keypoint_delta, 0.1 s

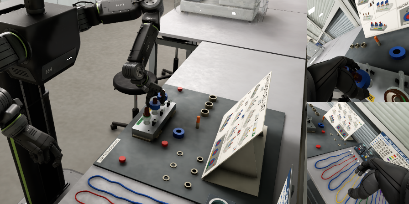R -274 576 598, 0 100 0, 99 0 -16, 42, tips 13 12 105, 20 66 105, 5 67 105, -8 33 55, -18 33 50. L 25 706 1091, 0 100 0, -84 0 -54, 55, tips 13 -6 105, 20 -73 105, 5 -73 105, -9 -34 56, -18 -33 50. Base. Camera 1602, 1 54 84, 100 -3 0

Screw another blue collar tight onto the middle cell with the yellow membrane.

R500500500496500500504500499t500501500i500500500m500500500r500500499l500500500 L500500499504500505496500500t500499500i500501500m500501500r500500500l500500500 B500500500
